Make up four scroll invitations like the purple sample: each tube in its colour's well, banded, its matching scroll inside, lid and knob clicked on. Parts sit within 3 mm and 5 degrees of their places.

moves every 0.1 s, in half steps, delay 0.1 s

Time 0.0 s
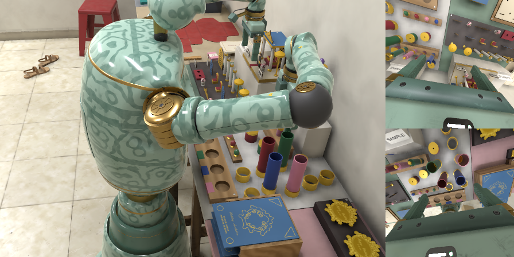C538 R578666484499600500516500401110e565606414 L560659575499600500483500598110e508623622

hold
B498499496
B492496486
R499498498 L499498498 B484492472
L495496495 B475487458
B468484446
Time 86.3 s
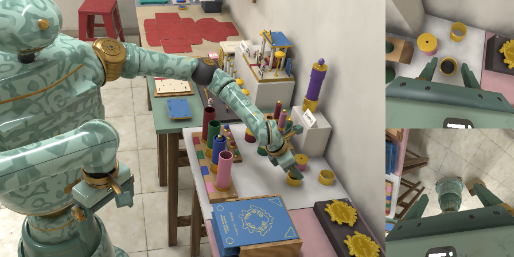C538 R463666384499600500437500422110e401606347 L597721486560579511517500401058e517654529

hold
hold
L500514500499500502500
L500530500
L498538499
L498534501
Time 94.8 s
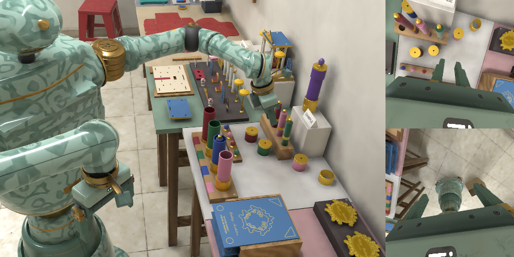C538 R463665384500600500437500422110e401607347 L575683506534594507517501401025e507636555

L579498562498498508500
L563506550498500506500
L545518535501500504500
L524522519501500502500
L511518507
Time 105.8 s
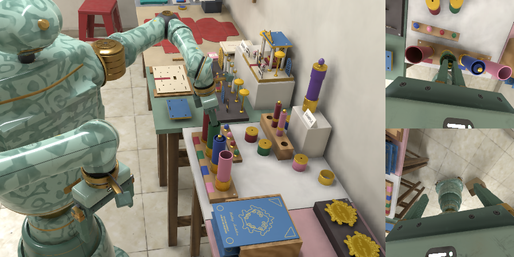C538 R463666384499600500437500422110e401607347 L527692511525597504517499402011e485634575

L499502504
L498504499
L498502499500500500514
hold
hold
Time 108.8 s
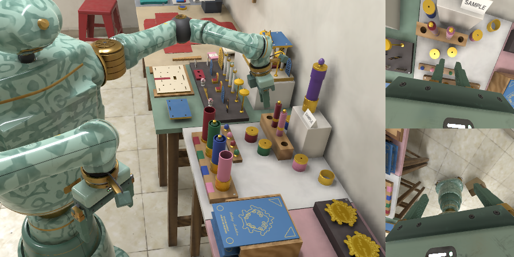C538 R463666384500600500437500422110e401606347 L573682527525597504517499401025e498634565

L583506528
L563514521503500497500
L540524515
L518522509
L505514503501500496500
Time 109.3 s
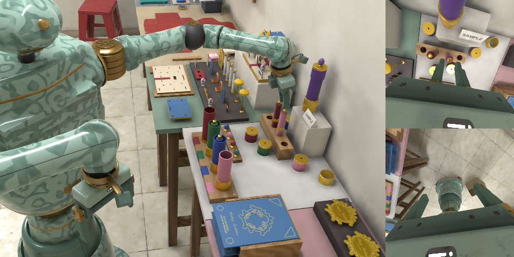C538 R463666384499600500437500422110e401606347 L590686533526597505517500401025e507634554

L500506500
hold
hold
hold
hold
L502512501
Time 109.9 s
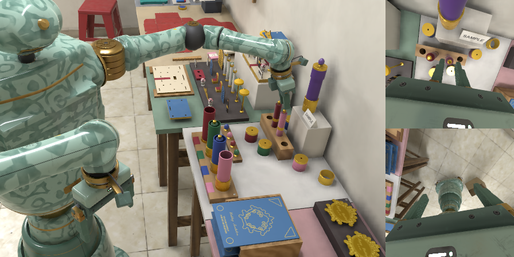C538 R463666384499600500437500422110e401606347 L590688533527596505517500401025e507635554

L504524499
L502528499
L500524500
L498516501
L500508500
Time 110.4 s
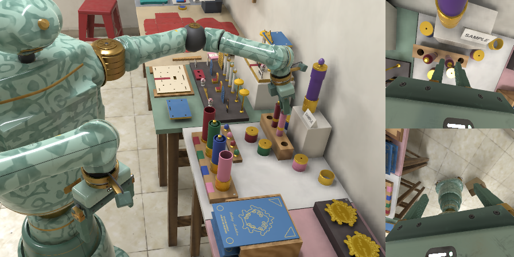C538 R463666384499600500437500422110e401606347 L591694533527596505517500401025e508636553

L500502500
hold
L498498499500500500475
hold
hold
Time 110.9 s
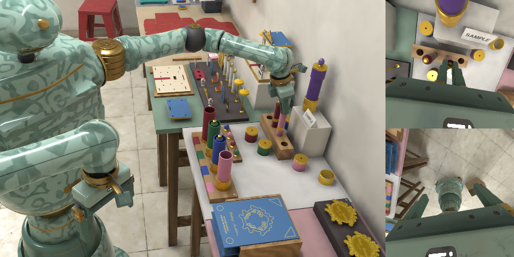C538 R463666384499600500437500422110e401606347 L591694533527596505517500401011e508636553

hold
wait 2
L499476502
L498450501
L496426499e499476504
L491418494500502500500
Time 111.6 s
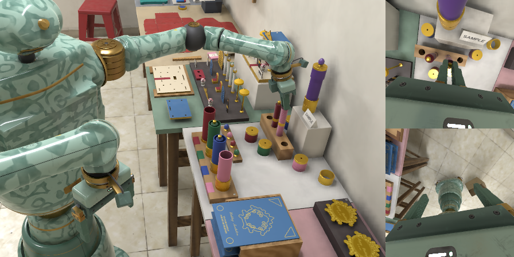C538 R463666384499600500437500422110e401606347 L591688533527596505517500401011e508635554

L479426478500506500500
L461444461500508500500
L445456444500510500500
L433462433500512500500
L429464425499512502500
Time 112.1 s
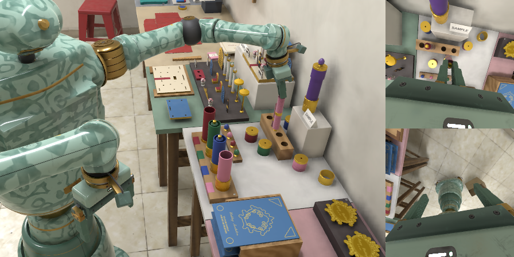C538 R463666384499600500437500422110e401607347 L582672523528596503511500401011e505631557

L427464425499512502500
L427464425499512502500
L426466427499512502500
L427464425499512502500
L427464423499512502500
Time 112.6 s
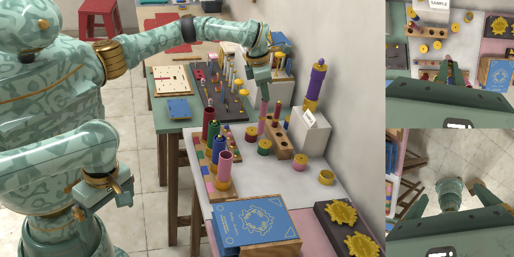C538 R463666384499600500437500422110e401607347 L564663504529596500500500400011e504630558

L427464423499512502500
L427466425499512502500
Re498500499 L427466425499512502500e521472466
L428466427499512502500
L435468433499510502500
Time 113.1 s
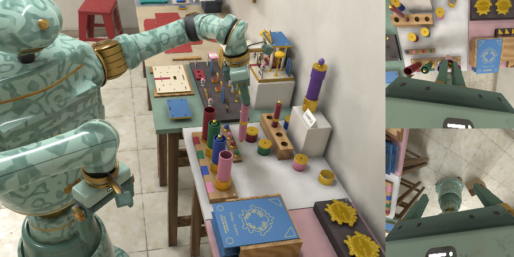C538 R463665384499600500437500422110e401606347 L545653484528596497489500401011e509626552

L445478444499510502500
L459500458
L474520472500506500500
L485524486
L493516496
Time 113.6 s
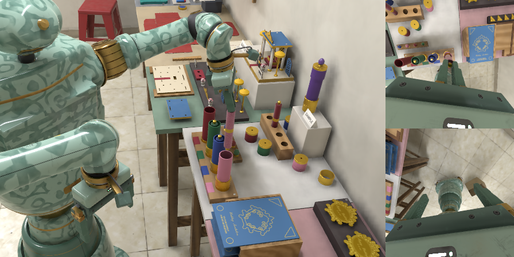C538 R463666384499600500437500422110e401606347 L535653473528596495483500402011e513621544

hold
hold
hold
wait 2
L502518499501500502500
L505538497
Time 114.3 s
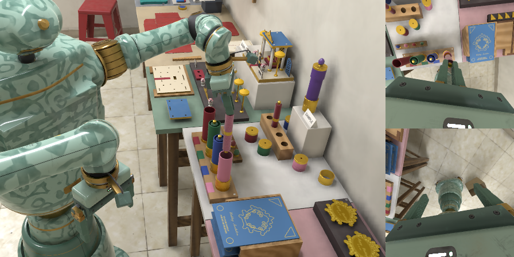C538 R463666384499600500437500422110e401606347 L534654473527596495482500402011e513622544

L505560497501500502500
L501576498
L498586499
L498590501
L498590499
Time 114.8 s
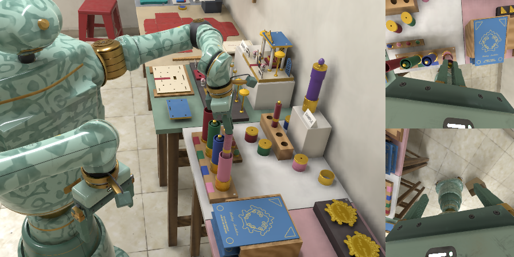C538 R463666384499600500437500422110e401606347 L535673472526597496483501402011e513628545

L498586499
L498570499
L498550501
L498530501e499502502
L499516502
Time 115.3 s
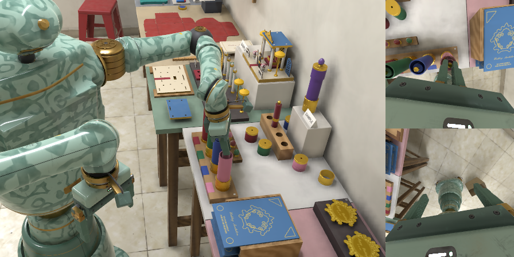C538 R463666384499600500437500422110e401606347 L535691472526597496483501402011e513635546

L500504500
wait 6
L498500501
hold
L499502502
L499502502501500498514
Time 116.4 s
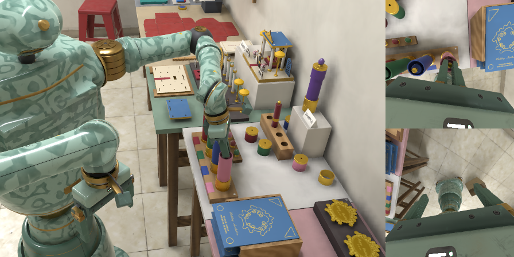C538 R463666384499600500437500422110e401607347 L535693472526597496483501402011e513635546

L499502502
hold
hold
L498498499
L498488499
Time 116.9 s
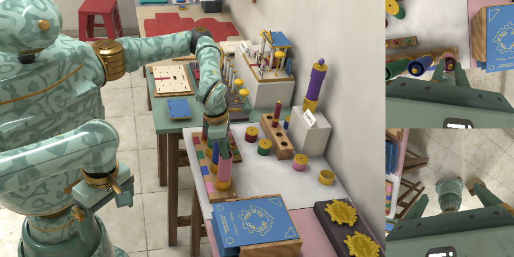C538 R463666384499600500437500422110e401607347 L535693472527596496483501402025e513635546

L498478499500500500511
L499476502
L499478502
hold
hold
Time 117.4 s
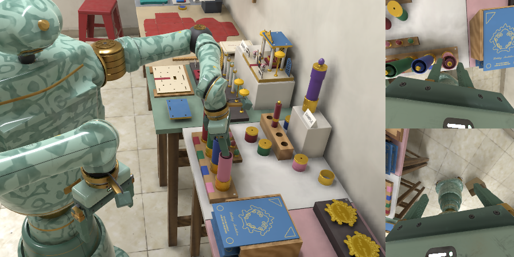C538 R463666384499600500437500422110e401607347 L535688473527596496483501402036e513634546

hold
hold
hold
L503478505500500500503
L509460513500500500507
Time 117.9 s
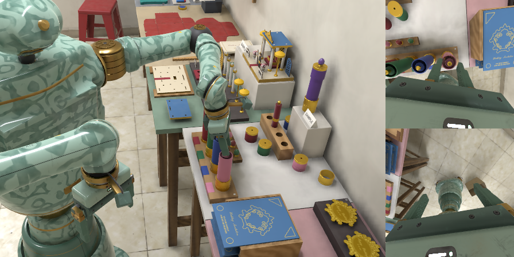C538 R463666384499600500437500422110e401607347 L535688473526596496483501402036e513634546

L520458526
L531472537500500500505
L541496548
L547520556500500500506
L553540564
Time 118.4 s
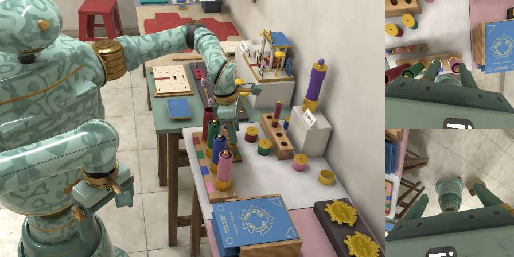C538 R463666384499600500437500422110e401607347 L542682481526596496482501402054e509633552

L555550566500500500504
L556554569
L557554567500500500500
L558556569
L558556569
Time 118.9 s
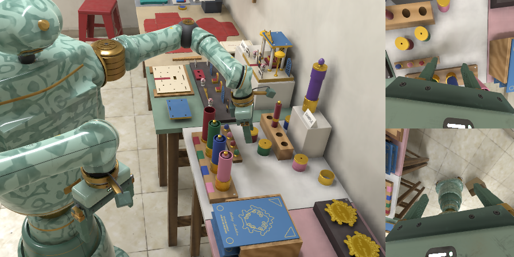C538 R463666384500600500437500422110e401607347 L557695499525597496482501402058e503635560

L558556569
L557554567498500499500
L555552564
L550552561
L539548548
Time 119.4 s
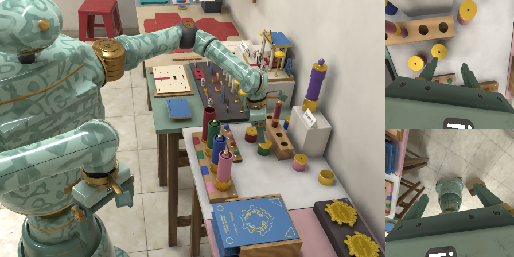C538 R463666384500600500437500422110e401607347 L572710517525597495482500402058e502637561

L527540532
L513526514
L503516503
hold
L498502499
